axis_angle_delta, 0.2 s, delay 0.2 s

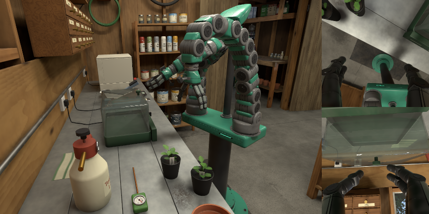R 564 -115 269, 81 -35 -47, 40 92 0, 52, tips 0 -35 145, 12 34 147, -12 34 147. L 559 214 241, 0 0 -100, 0 -100 0, 126, tips 0 75 145, 12 -74 147, -12 -74 147. Camera 1194 829 532, -57 -75 -33, -79 61 -2

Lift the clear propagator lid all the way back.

right position: 0.8 -0.3 -0.4; rotation: -0.26 0.94 0.21 0.1; gripper: 4.6; thumb: 0.0 0.2 0.0; index: 0.0 -0.1 0.0; middle: 0.0 -0.1 0.0
left position: 0.0 0.0 0.0
